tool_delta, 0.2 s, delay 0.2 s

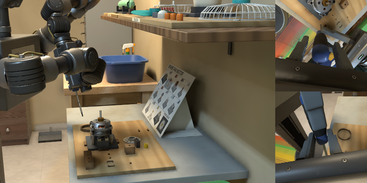R -246 302 1424, -46 44 78, 84 -7 54, 27. L -260 262 1442, 26 92 -29, 61 -39 -69, 55. Base. Camera 558, 0 22 97, 100 1 0

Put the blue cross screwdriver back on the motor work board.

R499502499499498501473 L534472441508500500500 B500500500
